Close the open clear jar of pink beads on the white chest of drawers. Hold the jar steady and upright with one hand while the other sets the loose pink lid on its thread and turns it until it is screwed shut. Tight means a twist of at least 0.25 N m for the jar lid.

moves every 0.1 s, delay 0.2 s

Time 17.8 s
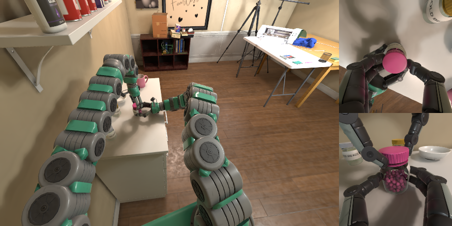C543 R449661426402517491491500600051t500465645i512534646m488534646e535601394 L447648426500600500442500581041t500529645i512470646m488472646e441573364

L500500500500507500500
L499500500500507500500
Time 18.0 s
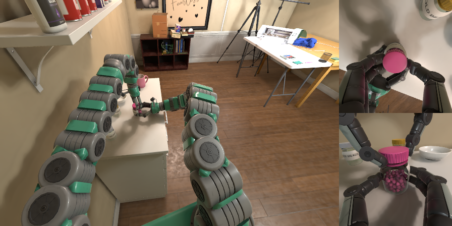C543 R449661426402517492491500600051t500465645i512533646m488534646e535601394 L447648426500600500447500585040t500529645i512470646m488473646e441574364

L499500500500507500500
R500500500500500500500t500537486i500473493m500473494 L500500500500499500500
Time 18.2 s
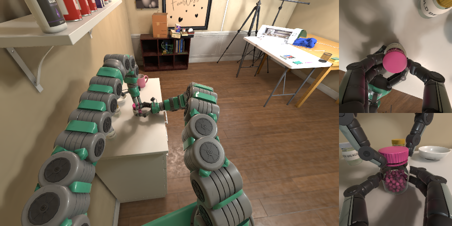C543 R449661426402517492492500600051t500465645i512533646m488533646e535601394 L447648426500600500450500586040t500529645i512470646m488473646e441574364

hold
hold
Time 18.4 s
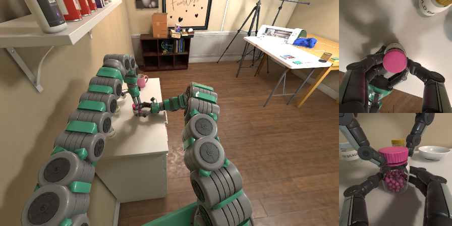C543 R449661426402518493493500600051t500465645i512533646m488533646e535601393 L447648426500600500449501586040t500529645i512470646m488473646e441575364

hold
hold
